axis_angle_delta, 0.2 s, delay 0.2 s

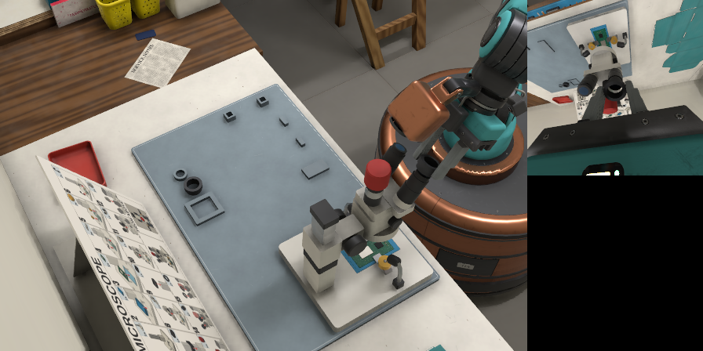R 594 297 293, 50 -1 -86, 2 100 0, 37. Camera 1164 743 1183, -30 -51 -80, -85 53 -2

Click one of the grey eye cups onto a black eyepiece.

position: 0.0 0.0 -0.2; gripper: 2.7
